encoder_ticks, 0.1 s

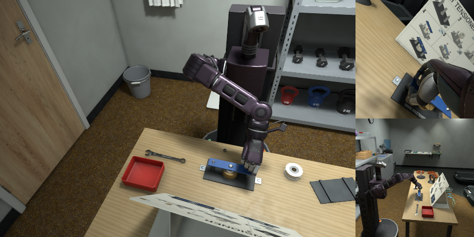R joints 126 3 -115 90 -92 65 -93, 524 94 59, 0 0 -100, 100 1 0, 14, tips 14 21 91, 14 58 92, 5 37 62, -9 34 56, -18 33 50. Torso joints 463. Base. Camera 1013 40 771, -65 -27 -71, -32 95 -8
3476,2086,740,3074,1006,2787,991,14,14,21,91,14,58,92,5,37,62,-9,34,56,-18,33,50,463,0,0,2048

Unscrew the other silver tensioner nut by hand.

3470,2107,733,3072,1000,2778,971,14,13,22,90,14,57,92,5,37,62,-9,34,56,-18,33,49,463,0,0,2048
